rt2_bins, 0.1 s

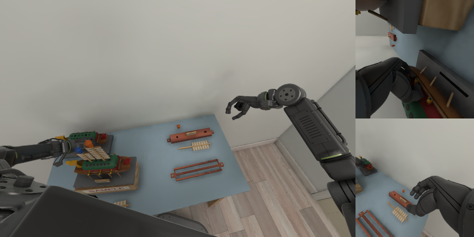R 550 -99 326, -32 38 -87, 77 64 0, 22, tips 13 22 104, 20 57 106, 5 57 105, -8 33 56, -18 33 50. L 377 573 73, 57 36 -74, -34 92 19, 10, tips 14 -23 91, 14 -55 92, 6 -36 62, -8 -34 53, -18 -33 48. Base. Head 15 52. Camera 126 21 789, 59 15 -79, 25 -97 0

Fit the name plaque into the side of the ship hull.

0 128 128 128 128 128 128 186 128 128 128 128 128 128 128 128 128 128 128 128 128 128 128 126 127 132 128 128 128 223 128 128 128 128 128 128 128 128 128 128 128 128 128 128 129 128 128 128 128 128
